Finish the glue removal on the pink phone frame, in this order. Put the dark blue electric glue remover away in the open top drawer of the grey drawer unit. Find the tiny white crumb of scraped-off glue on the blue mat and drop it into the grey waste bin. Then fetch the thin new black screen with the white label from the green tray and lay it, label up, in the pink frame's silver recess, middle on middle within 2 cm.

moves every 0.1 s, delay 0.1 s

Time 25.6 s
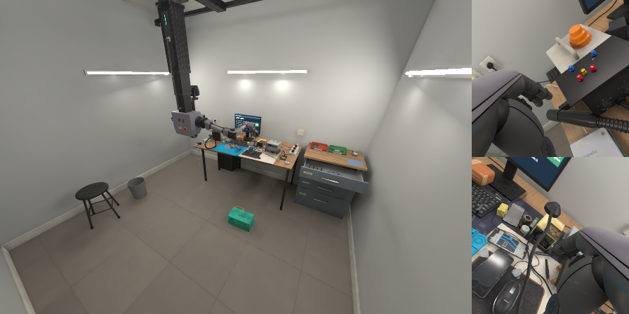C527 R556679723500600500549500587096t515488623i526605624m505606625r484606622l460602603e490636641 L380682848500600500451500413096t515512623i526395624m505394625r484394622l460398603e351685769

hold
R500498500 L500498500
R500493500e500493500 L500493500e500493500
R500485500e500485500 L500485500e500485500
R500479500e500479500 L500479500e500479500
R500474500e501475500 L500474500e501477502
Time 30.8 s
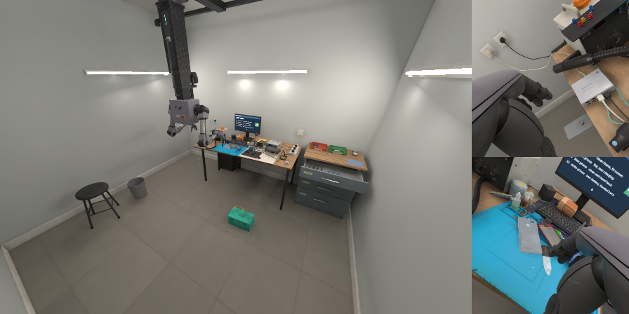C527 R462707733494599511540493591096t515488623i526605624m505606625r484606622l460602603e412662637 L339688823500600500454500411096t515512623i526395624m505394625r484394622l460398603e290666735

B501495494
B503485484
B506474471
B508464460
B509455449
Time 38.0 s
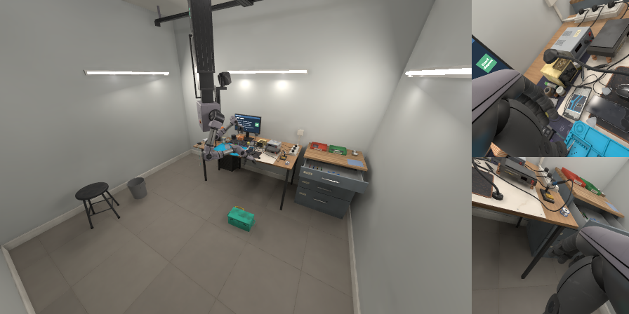C527 R535707606502599512589493544096t515488623i526605624m505606625r484606622l460602603e436662564 L515673757500600500415500447030t515476624i522431625m505431625r487431622l467430609e435668712

Lt500508502i501489502m500494501r500505498l500501500
Lt500521502i502479502m500482502r502521485l503514496
Lt500530499i503470499m500471501r502527467l506530480
Lt500527497m500471499r501522454l506530462
Li501486497m500481498r500507464l502515461
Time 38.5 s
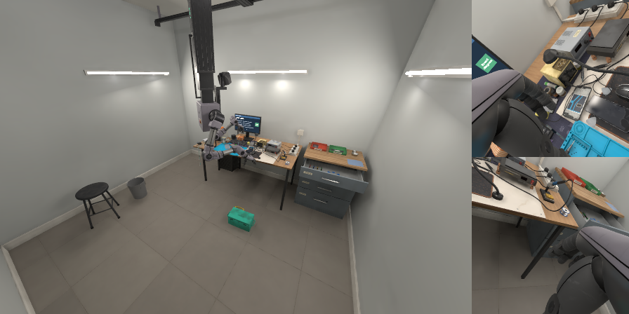C527 R535707606502599512589493544096t515488623i526605624m505606625r484606622l460602603e436662564 L515673757500600500415500447071t515496627i525408628m505413628r489452605l471447603e435668712

Lr500502482l500502475
Lm500497499r500501494l500500490
Lr500500496l500500495
hold
L498503500500502500500t500492501i499506501m500503500
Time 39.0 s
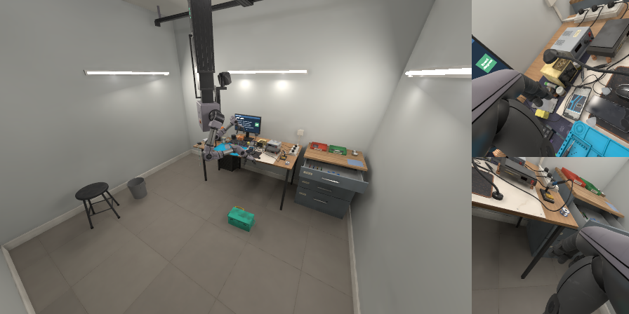C527 R535707606502599512589493544096t515488623i526605624m505606625r484606622l460602603e436662564 L515673757500600500415500447096t515512623i526394624m505394625r489461568l473463562e435668712

L495510500500505500500t500491501i499508501m500507500l500500499
L490518501500509500500t500492501i499507501m500510500
L487524502500512500500t500496500i500505500m500505500
L484528502500515500500i500504500m500505500
L483532502499516499500t500494500m500502500
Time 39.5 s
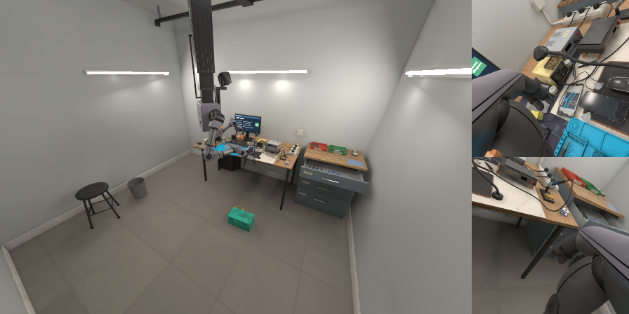C527 R535707606502599512589493544096t515488623i526605624m505606625r484606622l460602603e436662564 L512680757499600501409500458084t515502624i525404626m505403625r489460566l473463559e425668716

L482537502499517499500t500499500
L483542502500517500500m500501500
L485546501500515500500t500502500
L489548501499511499500
L492547501499508499500
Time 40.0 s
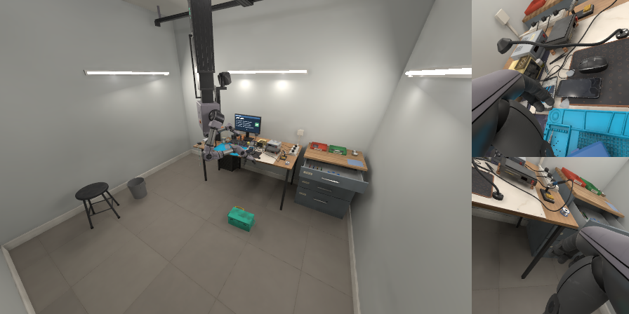C527 R535707606502599512589493544096t515488623i526605624m505606625r484606622l460602603e436662564 L503700758499600500401499486080t515500624i525406625m505405625r489460566l473463559e406664725

L496543500
L499535499
L500527500501500500500
L500518500
L500508500
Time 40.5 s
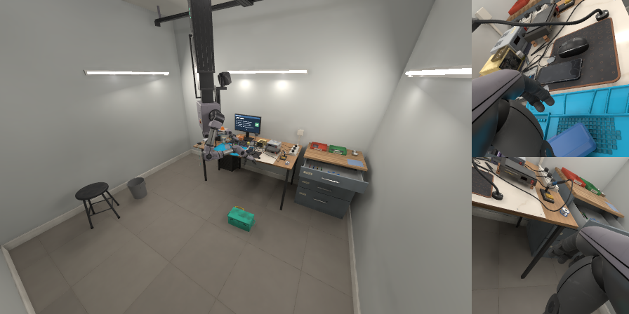C527 R535707606502599512589493544096t515488623i526605624m505606625r484606622l460602603e436662564 L501721758500600500400500493080t515500624i525406625m505405625r489460566l473463559e406665721

hold
hold
hold
L499507499t500496500i500503500m500504500
L498515499500499500500t500492500i499507500m500507500
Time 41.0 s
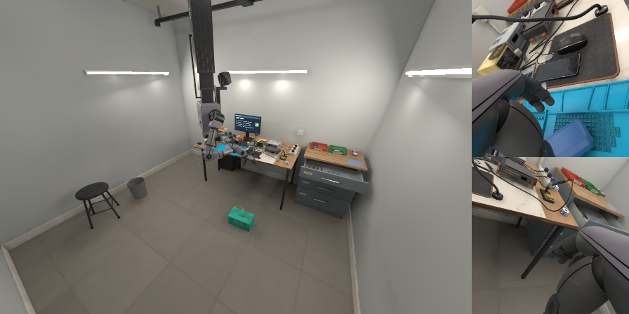C527 R535707606502599512589493544096t515488623i526605624m505606625r484606622l460602603e436662564 L501723758500600500400500493080t515500624i525406625m505405625r489460566l473463559e406666720

L498520499500498500500t500490500i499509500m500510500
L498522499500498500500t500489500i499510500m500510500
L499521499t500489500i499510500m500511500
L500517499t500489500i499511500m500511500
L500509500t500490500i499511500m500511500
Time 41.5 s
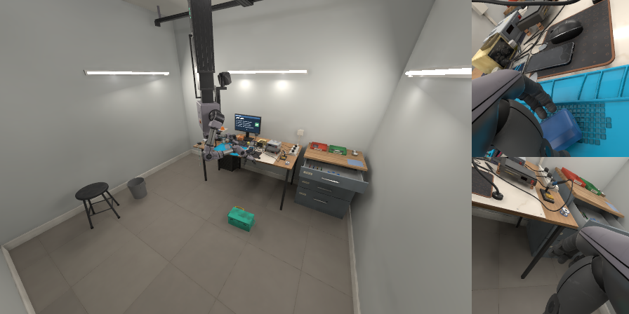C527 R535707606502599512589493544096t515488623i526605624m505606625r484606622l460602603e436662564 L500734758500600500400500491050t515485624i523421626m505420625r489460566l473463559e408667717

Lt500491500i500499500m500499500
Lt501488498i500505499m500505498r500500499l500500499
L499502500t502474493i499513497m500513496r500500497l500500497
Lt503465487i498522495m500521493
Lr500500497l500500497
